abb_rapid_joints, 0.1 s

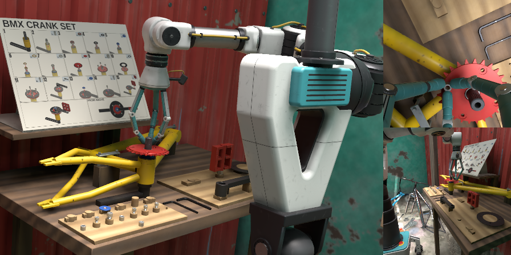R joints 102 31 -94 105 97 -89 -62, 584 -63 145, 0 0 -100, -71 70 0, 9, tips 0 -10 200, 9 6 199, -10 6 199. Torso joints 306. Base. Camera -675 800 531, 76 -61 -22, -60 -79 11
MoveAbsJ [102.1,30.9,-93.5,104.7,96.5,-89.1,-61.7], vmax, fine, tool0;
g_MoveTo 9.4;
Set_thumb [0.0,-9.9,199.6];
Set_index [9.4,6.2,199.4];
Set_middle [-10.2,6.5,199.3];
Set_torso [305.9];
Set_base [0.0,0.0,0.0];

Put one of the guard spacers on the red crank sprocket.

g_MoveTo 12.3;
Set_thumb [0.0,-11.9,199.6];
Set_index [11.4,7.2,199.4];
Set_middle [-10.8,7.1,199.2];
